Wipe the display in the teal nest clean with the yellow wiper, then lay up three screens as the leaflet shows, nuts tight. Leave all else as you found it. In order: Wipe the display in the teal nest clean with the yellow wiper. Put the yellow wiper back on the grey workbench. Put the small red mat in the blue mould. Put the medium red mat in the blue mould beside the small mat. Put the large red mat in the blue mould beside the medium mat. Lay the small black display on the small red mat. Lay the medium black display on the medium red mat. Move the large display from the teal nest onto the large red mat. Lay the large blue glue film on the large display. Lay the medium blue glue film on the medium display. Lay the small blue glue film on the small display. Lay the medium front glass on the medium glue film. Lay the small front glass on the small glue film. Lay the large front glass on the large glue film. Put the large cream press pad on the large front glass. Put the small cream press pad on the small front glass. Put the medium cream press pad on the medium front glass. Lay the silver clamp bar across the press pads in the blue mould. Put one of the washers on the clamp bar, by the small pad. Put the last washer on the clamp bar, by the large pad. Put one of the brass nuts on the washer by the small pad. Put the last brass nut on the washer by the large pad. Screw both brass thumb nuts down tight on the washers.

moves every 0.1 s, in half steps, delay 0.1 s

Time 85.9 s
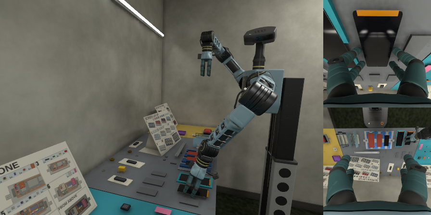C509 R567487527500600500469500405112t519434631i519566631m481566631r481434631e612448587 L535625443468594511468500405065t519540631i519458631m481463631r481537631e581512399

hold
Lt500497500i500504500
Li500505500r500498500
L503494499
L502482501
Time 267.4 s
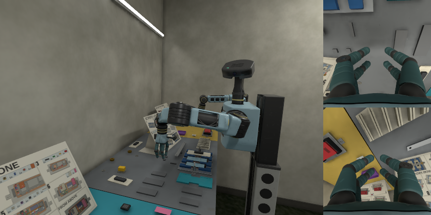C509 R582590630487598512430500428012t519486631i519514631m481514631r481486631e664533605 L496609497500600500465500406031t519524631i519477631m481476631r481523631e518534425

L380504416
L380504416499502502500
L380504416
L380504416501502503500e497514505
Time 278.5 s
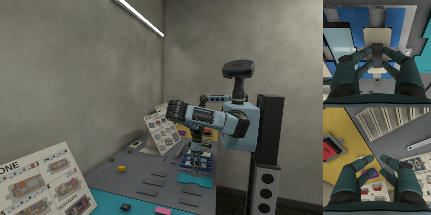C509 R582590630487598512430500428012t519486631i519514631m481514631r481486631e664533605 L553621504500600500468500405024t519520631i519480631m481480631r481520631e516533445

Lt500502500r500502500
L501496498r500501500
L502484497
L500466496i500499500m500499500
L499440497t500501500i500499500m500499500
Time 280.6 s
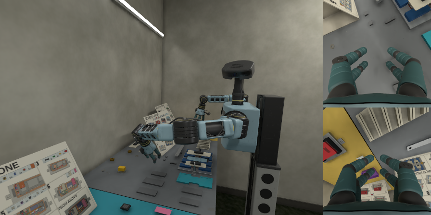C509 R582590630487598512430500428012t519486631i519514631m481514631r481486631e664534605 L482609492527579555578516439043t519530631i519470631m481470631r481530631e522548411

L361508476521434468500e478544552
L373506479519440472500e483552557
L392506483517448475500e488554560
L421504488511460481500e492544553
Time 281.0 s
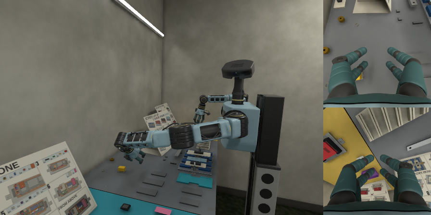C509 R582590630488598512430500428012t519486631i519514631m481514631r481486631e664533605 L459610488518567572596504472043t519530631i519470631m481470631r481530631e519556420

L448504493508472486500
L472502497504484493500
L488502500
hold
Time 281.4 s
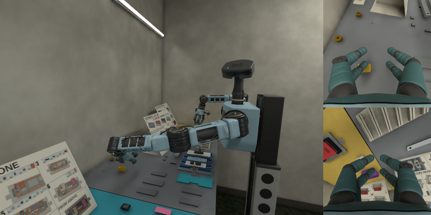C509 R582590630488598512430500428012t519486631i519514631m481514631r481486631e664533605 L453611488514564575598500482043t519530631i519470631m481470631r481530631e518559425

hold
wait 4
L504498500
hold
hold
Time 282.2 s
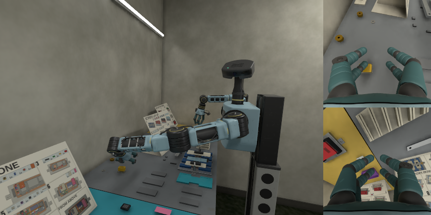C509 R582590630488598512430500428012t519486631i519514631m481514631r481486631e664533605 L453611488514564575598500482043t519530631i519470631m481470631r481530631e518559425

L503498499
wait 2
B501499500
B506494500
B515485500
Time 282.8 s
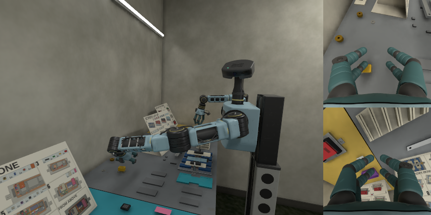C509 R582589630487598512430500428012t519486631i519514631m481514631r481486631e663533606 L453611488514564575598500482043t519530631i519470631m481470631r481530631e517559426

B525475500
B534467500
B540461501
B543457501
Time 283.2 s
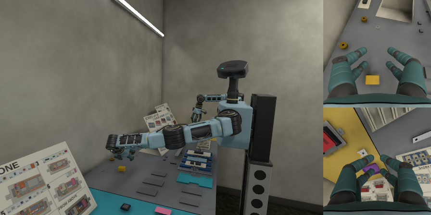C509 R573590648488598512430500428012t519486631i519514631m481514631r481486631e654533623 L444611506514564575598500482043t519530631i519470631m481470631r481530631e509559443

B544457500
B543459500
B538463501
B531469501
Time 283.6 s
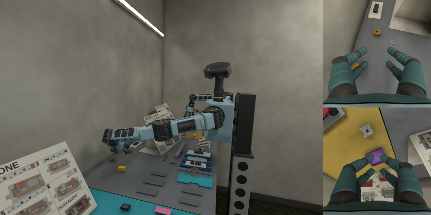C509 R563590668488598512430500428012t519486631i519514631m481514631r481486631e643533645 L434611526514565575598500482043t519530631i519470631m481470631r481530631e497559465

B522478500
B512488500
hold
hold
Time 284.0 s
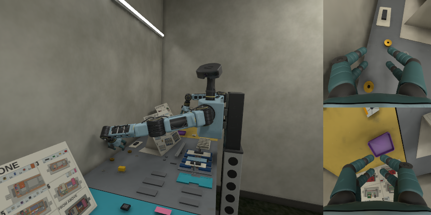C509 R557590679488599512430500428012t519486631i519514631m481514631r481486631e639533652 L429611536514565575598500482043t519530631i519470631m481470631r481530631e494559472

hold
hold
hold
hold
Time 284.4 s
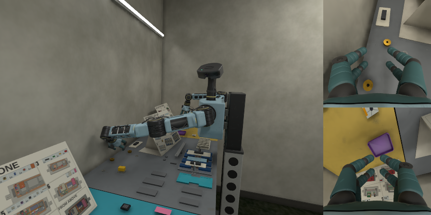C509 R557590678488598512430500428012t519486631i519514631m481514631r481486631e639533653 L429611535514564575598500482043t519530631i519470631m481470631r481530631e493559473

hold
hold
L507500511
L513502526
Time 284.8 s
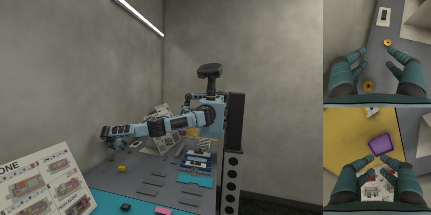C509 R558590677487598512430500428012t519486631i519514631m481514631r481486631e639533652 L429611536514564575598500482043t519530631i519470631m481470631r481530631e493559472

L519502546
L524502561
L527502572
L529504577
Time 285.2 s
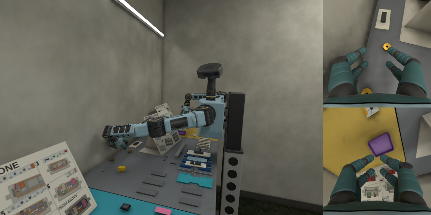C509 R557590678487598512430500428012t519486631i519514631m481514631r481486631e639533652 L432611544514565575598500482043t519530631i519470631m481470631r481530631e493560473

L530504578
L530504578e495498525
L530502578
L530502578
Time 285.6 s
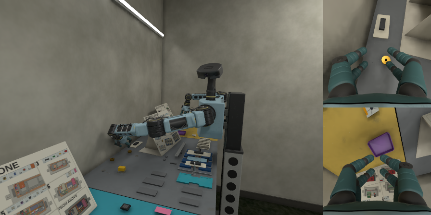C509 R557590678487598512430500428012t519486631i519514631m481514631r481486631e639533652 L437612557514565575598500482043t519530631i519470631m481470631r481530631e493560476

L530504578
L530504578
L530504578
L530504578
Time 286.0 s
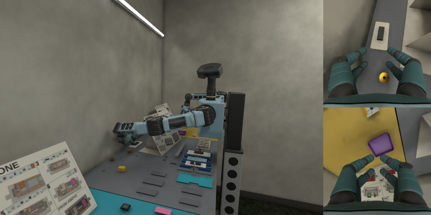C509 R557590678488598512430500428012t519486631i519514631m481514631r481486631e639533652 L441613571514565575598500482043t519530631i519470631m481470631r481530631e492561482

L531504577
L530504576e498500550
L528504575e501500554
L526502571e502496552
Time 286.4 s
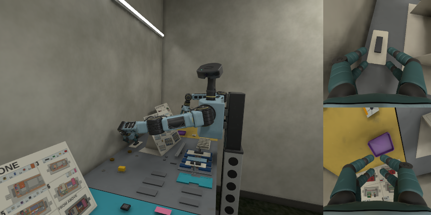C509 R557590678488598512430500428012t519486631i519514631m481514631r481486631e639533652 L446614583514564575598500482043t519530631i519470631m481470631r481530631e492561490

L522502557e502498543
L518500541e502500532
L510500522e502502520
Le503504511
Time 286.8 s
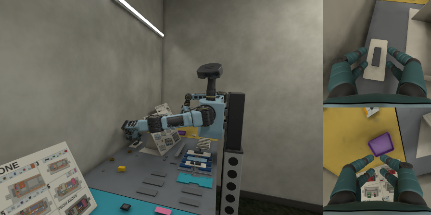C509 R558590678487598512430500428012t519486631i519514631m481514631r481486631e639533652 L449615592514564575598500482043t519530631i519470631m481470631r481530631e492561496

hold
hold
hold
hold
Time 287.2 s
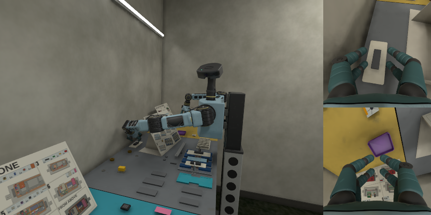C509 R557590678487598512430500428012t519486631i519514631m481514631r481486631e639533652 L449615592514564575598500482043t519530631i519470631m481470631r481530631e492561496

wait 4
L500498496
hold
hold
hold
L504502509
L504510521
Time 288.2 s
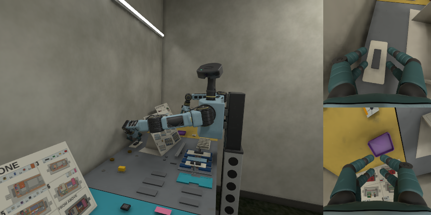C509 R557590678487598512430500428012t519486631i519514631m481514631r481486631e639533652 L449615592514564575598500482043t519530631i519470631m481470631r481530631e492561496

L505522531
L505532531
L504536521
L503532511
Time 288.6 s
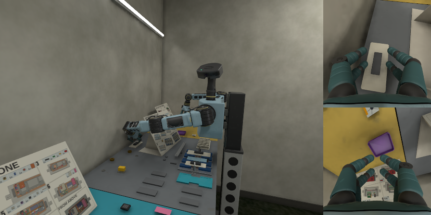C509 R557590678487598512430500428012t519486631i519514631m481514631r481486631e639533652 L449620597514564575598500482043t519530631i519470631m481470631r481530631e494564503

L503522502
hold
hold
hold
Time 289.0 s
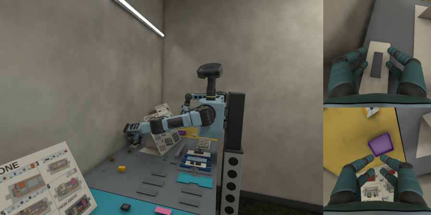C509 R558590678487598512430500428012t519486631i519514631m481514631r481486631e639533652 L449622598514564575598500482043t519530631i519470631m481470631r481529631e495566505

hold
Lt500489500i500511500m500511500r500489500
hold
Lt500489500i500511500m500511500r500489500
Lt500498500i500502500m500503500r500498500
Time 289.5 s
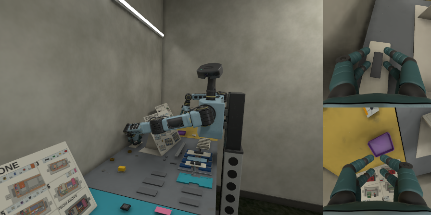C509 R558590678487598512430500428012t519486631i519514631m481514631r481486631e639533652 L449622598514564575598500482023t519519631i519480631m481479631r481520631e495566505

Lt500497499i500506498m500506498r500494498
Lt500494498i500510497m500510497r500490497
Lt500493498i500512496m500512496r500488496
Li500508497
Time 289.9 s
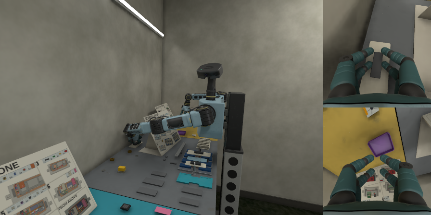C509 R557590678487598512430500428012t519486631i519514631m481514631r481486631e639533652 L449622598514564575598500482008t519513629i519489628m481482630r481518630e495566505

hold
Li500501500
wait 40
L502490497
L500478496
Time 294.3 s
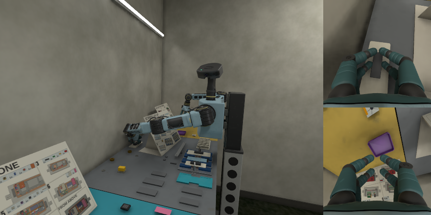C509 R557590678487598512430500428012t519486631i519514631m481514631r481486631e639533652 L449622598514564575598500482003t519511629i519492627m481482630r481518630e495566505

L498466487
L496458472
L492460451
L484470428
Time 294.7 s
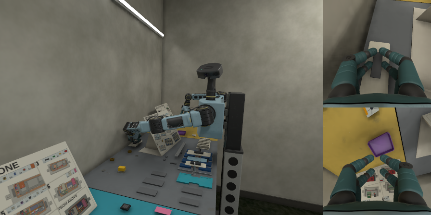C509 R557590678487598512430500428012t519486631i519514631m481514631r481486631e639533652 L449617595513565575598500482003t519511629i519492627m481482630r481518630e493563499

L477478412e489484433
L474486403e492488435
L469490398e497490438
L469492396
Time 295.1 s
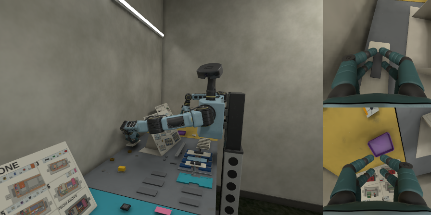C509 R557590678487598512430500428012t519486631i519514631m481514631r481486631e639533652 L444614580513564575598500482003t519511629i519492627m481482630r481518630e492561488

L467490395
L469492396
L469492396
L469492396
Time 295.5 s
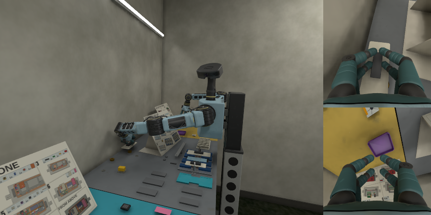C509 R557590678487598512430500428012t519486631i519514631m481514631r481486631e639533652 L439613566513564575598500482003t519511629i519492627m481482630r481518630e492560478

L469492396
L467492395e504494474
L470490397499502502500e503490476
L474488394498504503500e502490478
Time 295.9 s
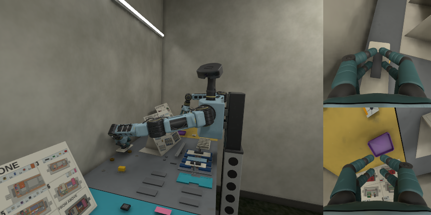C509 R557590678487598512430500428012t519486631i519514631m481514631r481486631e639533652 L433612547514564575598500482003t519511629i519492627m481482630r481518630e493560473

L492486388493512508500e509484461
L515480384485522514500
L541474380478532522500
L561470381473538526500
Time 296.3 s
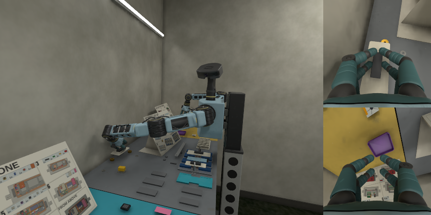C509 R557590678488598512430500428012t519486631i519514631m481514631r481486631e639533652 L433610531515568571597504475003t519511629i519492627m481482630r481518630e496556463

L572468382471544529500
L576468382468546530500
L576466382467548532500
L576466382467548532500
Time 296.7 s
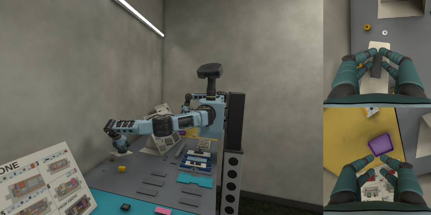C509 R557590678487598512430500428012t519486631i519514631m481514631r481486631e639533652 L444605512517581556587514453003t519511629i519492627m481482630r481518630e505550447

L578468383468548530500
L579468382468546530500
L581468383468546530500
L579468382468548530500
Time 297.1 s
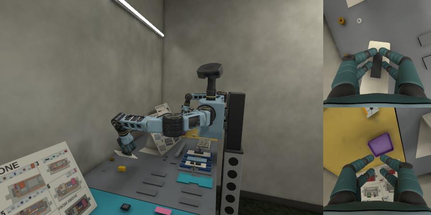C509 R557590678488598512430500428012t519486631i519514631m481514631r481486631e639533653 L456600492513592536569518430003t519511629i519492627m481482630r481518630e518547434

L580468384467548532500
L580468384467548532500
L580468384467546532500
Re500498500 L578468383468546530500e624516459
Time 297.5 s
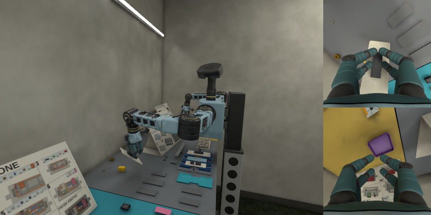C509 R557590677488598512430500428012t519486631i519514631m481514631r481486631e639533653 L469595471500599516542514410003t519511629i519492627m481482630r481518630e535547424

L574470390469544528500e622522470
L567474402473540526500
L556480421476532521500
L541486443482522515500
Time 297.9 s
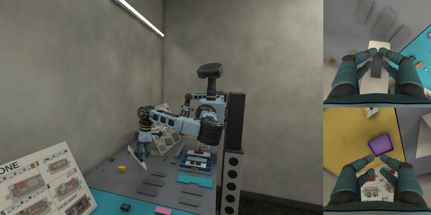C509 R558589677487598512430500428012t519486631i519514631m481514631r481486631e638533653 L480591454487599502520504402003t519511629i519492627m481482630r481518630e555550420

L525490466488514509500
L513494482
hold
hold
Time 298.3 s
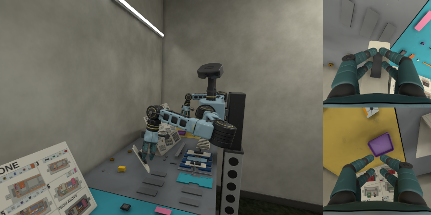C509 R558589677487598512430500428012t519486631i519514631m481514631r481486631e639533653 L483590449483598498514500401003t519511629i519492627m481482630r481518630e561551420

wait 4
L501500503
hold
hold
hold
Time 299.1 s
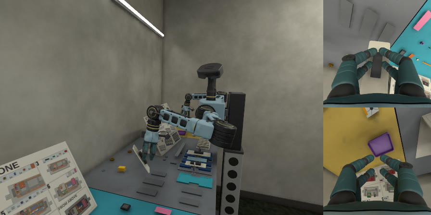C509 R558590677487598512430500428012t519486631i519514631m481514631r481486631e639533653 L483590450483599497514500401003t519511629i519492627m481482630r481518630e560551420

hold
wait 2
B497501500
B490503500
B480506500
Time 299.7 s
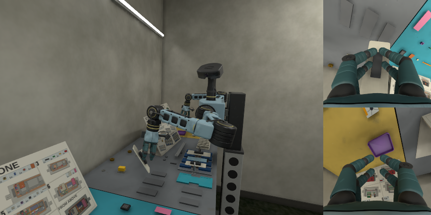C509 R558590677488599512430500428012t519486631i519514631m481514631r481486631e640533652 L484590449483599497514499401003t519511629i519492627m481482630r481518630e562551419

B469509500
B459512500
B451514500
B445516500
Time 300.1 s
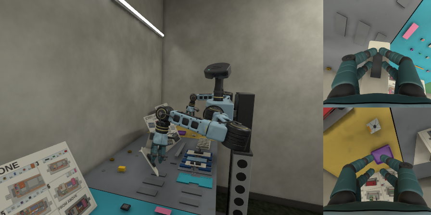C509 R576589665487598512430500428012t519486631i519514631m481514631r481486631e654533642 L501590437483599497514500401003t519511629i519492627m481482630r481518630e576551409

B440518500
B437519500
B435519500
B434519500
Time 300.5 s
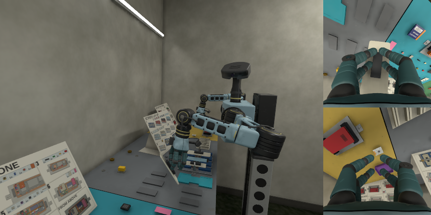C509 R599589649488598512430500428012t519486631i519514631m481514631r481486631e677533626 L524590421483599497514500401003t519511629i519492627m481482630r481518630e599551393

B436519499
B440518499
B445516500
B451514500
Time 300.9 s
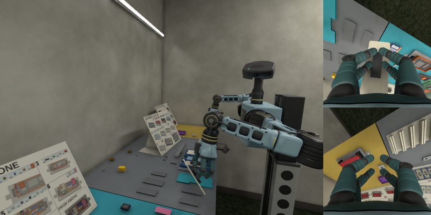C509 R619589635487598512430500428012t519486631i519514631m481514631r481486631e699533611 L544590408483598498513500401003t519511629i519492627m481482630r481518630e621551378

B459512500
B469510500
B479507500
B489503500
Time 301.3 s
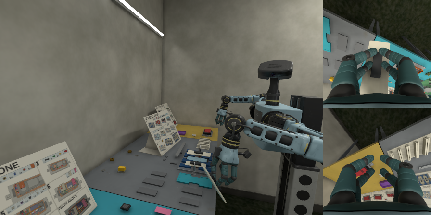C509 R631589627487598513430500428012t519486631i519514631m481514631r481486631e711533602 L556589399483598498513500401003t519511629i519492627m481482630r481518630e633551370

hold
hold
hold
hold
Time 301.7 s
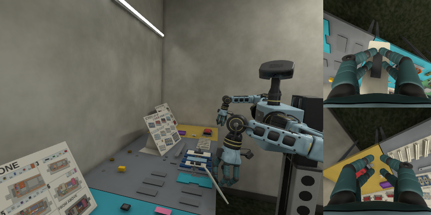C509 R631590627488598512430500428012t519486631i519514631m481514631r481486631e712533602 L556590399483599497513500401003t519511629i519492627m481482630r481518630e634551369

hold
hold
hold
hold
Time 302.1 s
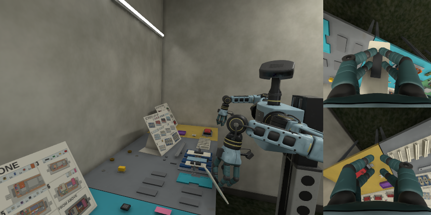C509 R631589627487598512430500428012t519486631i519514631m481514631r481486631e712533602 L556590399483599497513500401003t519511629i519492627m481482630r481518630e634551369

hold
hold
L499498509499508497500
L497498521499516495500
L493498543499534490500
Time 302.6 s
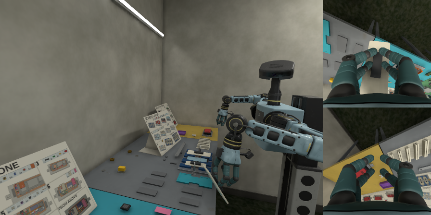C509 R631589627487598512430500428012t519486631i519514631m481514631r481486631e712533602 L556590401485599498508499400003t519511629i519492627m481482630r481518630e632551369

L489498561498548487500
L488496576497562482500
L485496584497568482500
L485494589496570479500
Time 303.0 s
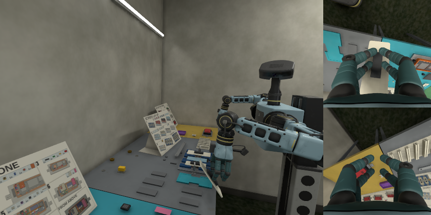C509 R631589627487598512430500428012t519486631i519514631m481514631r481486631e712533602 L554589411493600499480498402003t519511629i519492627m481482630r481518630e621548370

L484496590496572479500
L486496591496572479500
L485496593495572481500
L486494594491572483500
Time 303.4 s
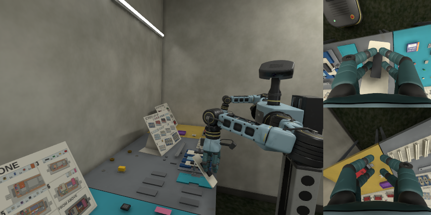C509 R631590627488598512430500428012t519486631i519514631m481514631r481486631e712533602 L551589428505600497439501421003t519511629i519492627m481482630r481518630e604546375

L486494594490572485500
L486494594487572487500e404482569
L489496593483572490500
L489496593482572492500
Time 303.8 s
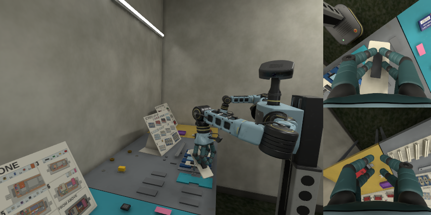C509 R631590627488598512430500428012t519486631i519514631m481514631r481486631e712533602 L549588441510599487415501447003t519511629i519492627m481482630r481518630e588544386

L489496593481572493500
L489496593481572493500e427476596
L492498593481572493500e439462596
L496500593481572496500e451442599
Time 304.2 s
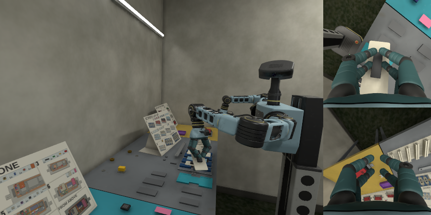C509 R631590627488598512430500428012t519486631i519514631m481514631r481486631e712533602 L547588456506596473401502485003t519511629i519492627m481482630r481518630e575540401

L502502592482572499500e463430601
L508508588482572503500e472434602
L514512587482572508500e478454596
L519516586482572510500e481474591
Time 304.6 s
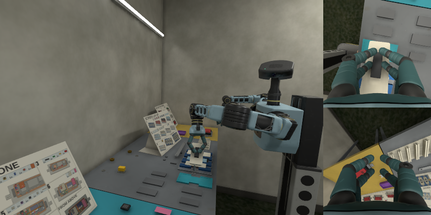C509 R631590627488598512430500428012t519486631i519514631m481514631r481486631e712533602 L547589473490592461404502529003t519511629i519492627m481482630r481518630e569530418

L522520585482572510500e483488588
L525522584484572511500e488492588
L525524584484572511500
L526524585486574512500
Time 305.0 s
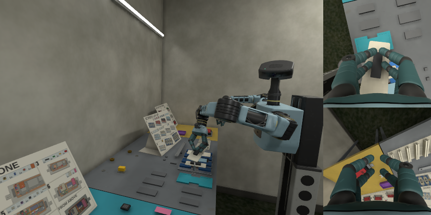C509 R631590627488598512430500428012t519486631i519514631m481514631r481486631e712533602 L550593487469586460424502564003t519511629i519492627m481482630r481518630e567528432

L526524585486574515500
L527522583490572517500
L526522582493572519500
L526522582498572520500
